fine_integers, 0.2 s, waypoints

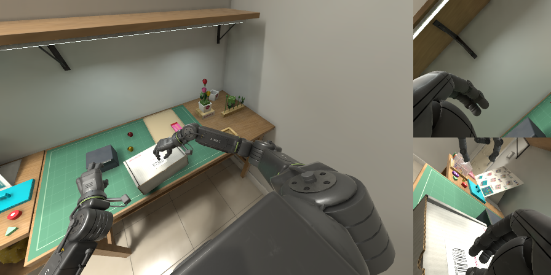R 544 -74 128, 14 31 -94, 38 86 34, 12, tips 13 28 104, 21 51 107, 5 53 105, -8 34 51, -18 34 46. L 531 140 201, 70 0 -72, -72 4 -70, 44, tips 13 -11 104, 20 -67 105, 5 -68 105, -9 -34 55, -18 -33 50. Base. Head -33 47. Camera 120 -43 662, 57 -37 -73, -55 -84 0
54404,-7371,12763,6207,29590,5150,1195,1285,2759,10411,2096,5148,10655,539,5278,10532,-809,3446,5057,-1799,3364,4593,53124,13984,20124,-17256,18011,-6953,4382,1263,-1112,10430,1968,-6744,10479,541,-6763,10524,-866,-3405,5521,-1816,-3294,5035,0,0,0,-5804,8208

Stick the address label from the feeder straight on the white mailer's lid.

53705,-12470,15102,7074,29252,5215,3952,1294,1281,10418,1996,6548,10555,539,6578,10532,-810,3405,5519,-1772,3290,4881,53105,13928,20130,-17255,18006,-6949,4405,1269,-1091,10430,1966,-6762,10480,538,-6768,10520,-868,-3404,5479,-1767,-3304,4985,13,-2,-2,-5778,8203
